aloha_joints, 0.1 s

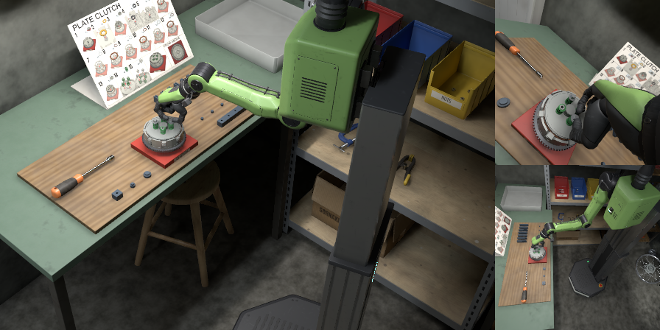R joints 9 4 91 -63 7, 542 -195 964, 0 0 -100, 99 -12 0, 5, tips 17 32 106, 20 59 108, 6 45 69, -10 41 62. Torso joints 928. Base. Camera -223 1238 2317, 24 -68 -69, -93 -37 4
[0.156, 0.078, 1.580, -1.093, 0.131, 0.05, 0.017, 0.032, 0.106, 0.020, 0.059, 0.108, 0.006, 0.045, 0.069, -0.010, 0.041, 0.062, 0.928, 0.000, 0.000, 0.000]

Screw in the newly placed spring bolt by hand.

[0.156, 0.078, 1.580, -1.094, 0.130, 0.02, 0.008, 0.034, 0.106, 0.027, 0.057, 0.108, 0.006, 0.045, 0.069, -0.010, 0.041, 0.061, 0.928, 0.000, 0.000, 0.000]
